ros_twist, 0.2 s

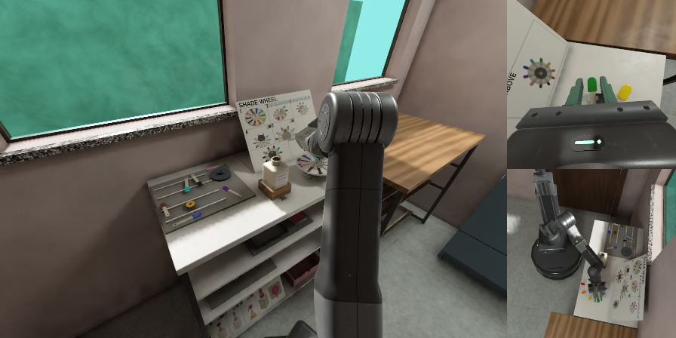R 695 349 65, 67 11 -73, 6 -99 -9, 31. Base. Head 42 34. Camera -102 61 496, 62 56 -55, 67 -74 0

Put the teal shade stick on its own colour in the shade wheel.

twist: {linear: {x: -0.058, y: 0.035, z: 0.099}, angular: {x: -0.01, y: 0.01, z: 0.35}}
gripper: {position: 0.031}
cmd_vel: {linear: {x: 0.000, y: 0.000}, angular: {z: 0.00}}
head: {pan: 0.00, tilt: 0.00}
